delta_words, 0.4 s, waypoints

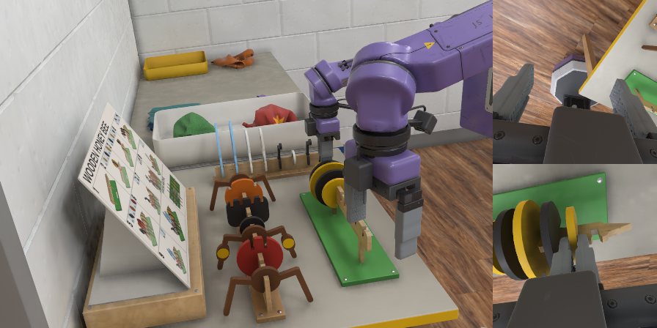R 144 563 1178, 0 100 0, -13 0 99, 8. L 144 400 606, 0 100 0, -43 0 90, 94. Base. Camera 688, -4 42 90, 100 10 0

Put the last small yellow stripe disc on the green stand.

R down 1 tipright 1 open 15 L left 2 tipaway 0 B500500500
